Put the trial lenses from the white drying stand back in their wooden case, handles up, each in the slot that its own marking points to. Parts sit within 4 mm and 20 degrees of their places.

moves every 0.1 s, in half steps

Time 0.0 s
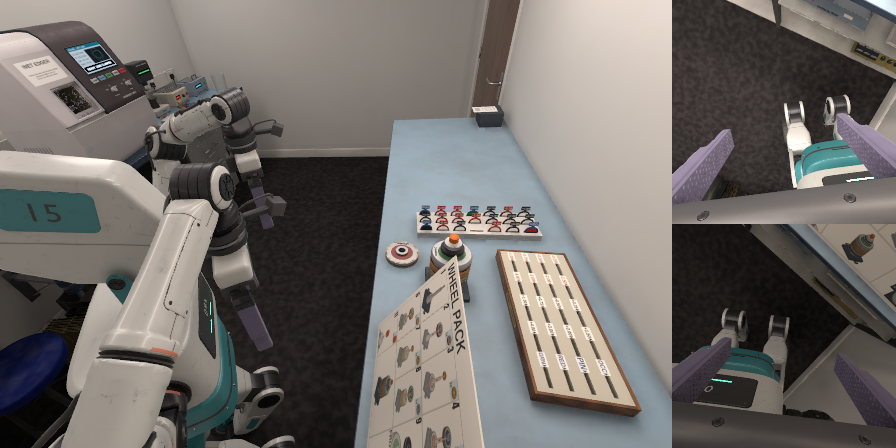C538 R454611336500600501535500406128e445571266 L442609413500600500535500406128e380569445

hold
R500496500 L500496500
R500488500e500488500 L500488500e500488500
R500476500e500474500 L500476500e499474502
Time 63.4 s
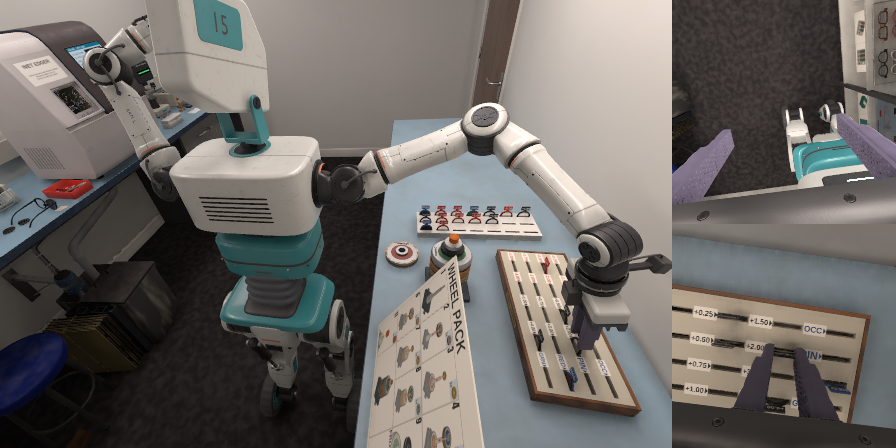C538 R612655339519598496479500402025e572566408 L414565500500600500598500480128e354526465

R500510500
R500508500
R500506500
hold
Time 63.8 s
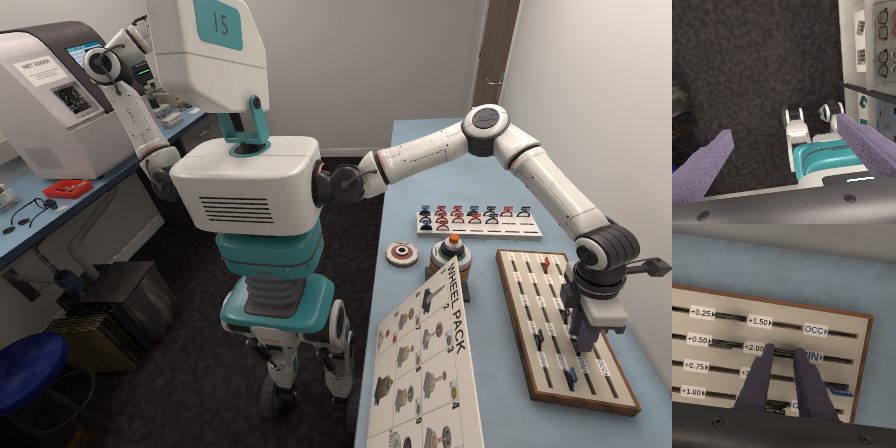C538 R612657339519598496479500402025e572566408 L414565500500600500598500480128e354526465

hold
R500500500500502500511
hold
hold
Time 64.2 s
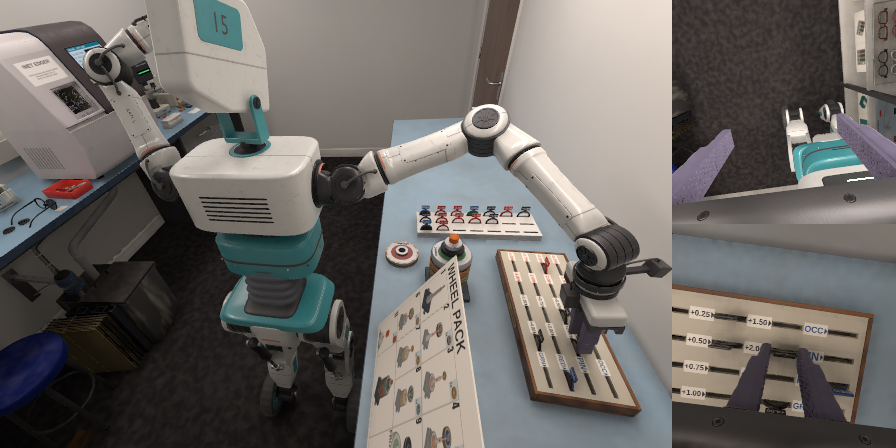C538 R612657339519598496479500402036e572566408 L414565500500600500598500480128e354526465

hold
R500498500
R500478500500498500500
R501452503
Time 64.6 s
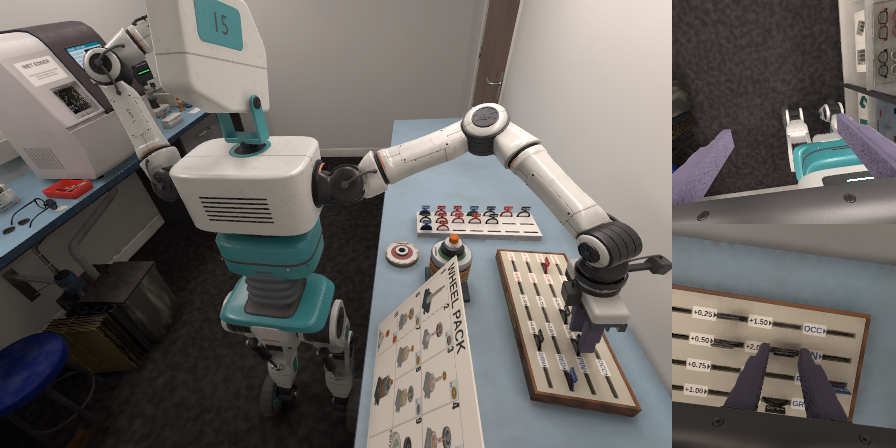C538 R612654339519598496479500402036e572566408 L414565500500600500598500480128e354526465

R501440525497488501500e486462524
R498442555496478503500
R497460579496472503500
R498482595496466503500
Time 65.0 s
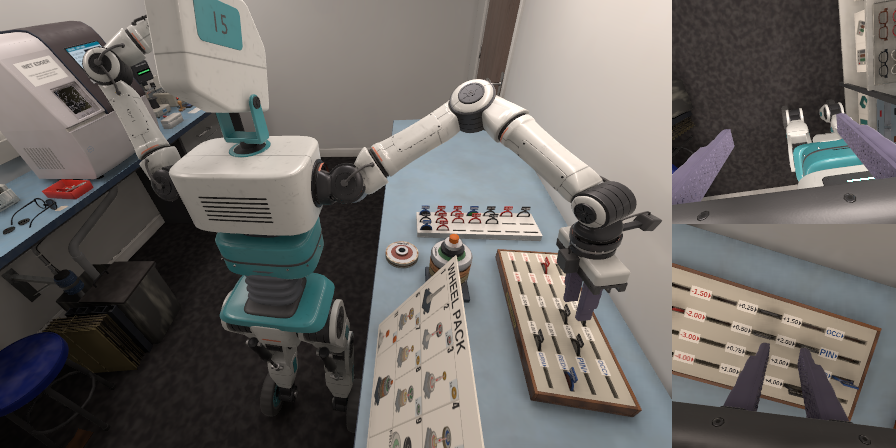C538 R611643352518598497497497400036e568557417 L414565500500600500598500480128e354526464

R499496602498464504500
R499502604499462502500
R496502605500460500500
R496502605502458501500
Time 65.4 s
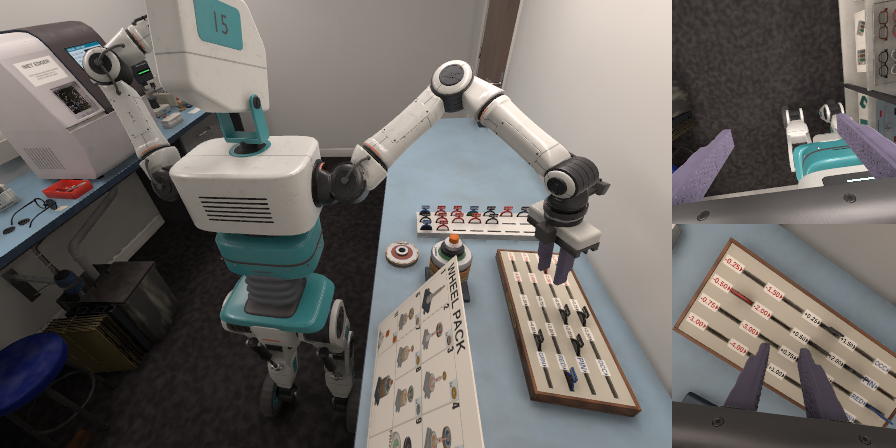C538 R611643376518598501527496404036e560550432 L414565500500600500598500480128e354526464

R499502604504458502500
R499504604504456502500e466476533
R496506605504454502500e467476526
R496506605504452500500
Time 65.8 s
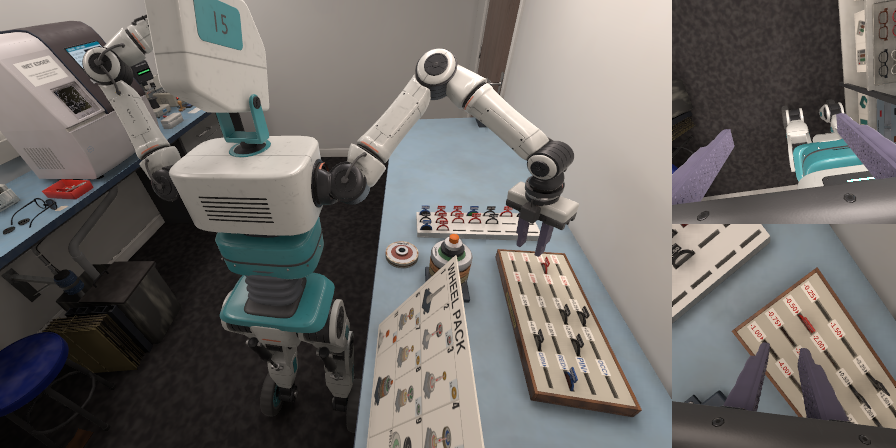C538 R610644399516598509558498419036e553545440 L414565500500600500598500480128e354526464

R498506606505452503500
R498506606505454503500
R500502605504454502500
R501496603502454501500e479494521
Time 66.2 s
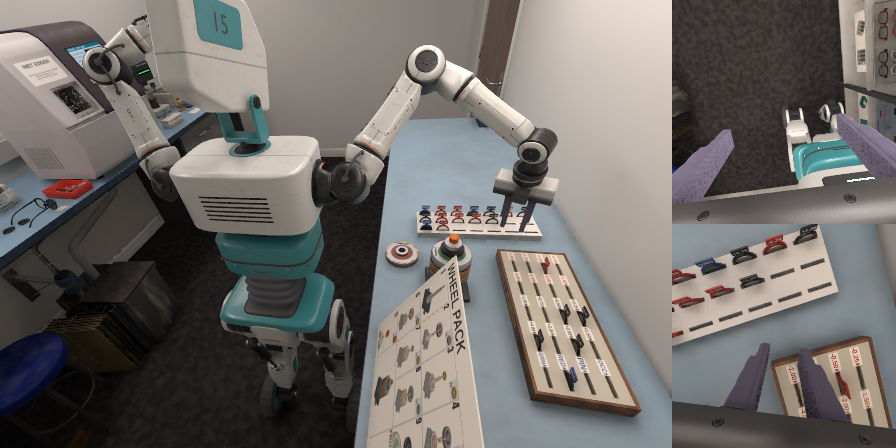C538 R610645422510598516584501445036e547543446 L414565500500600500598500480128e354526464

R504494602502456501500
R505496600501458498500
R504506589501462498500
R503518572500470500500
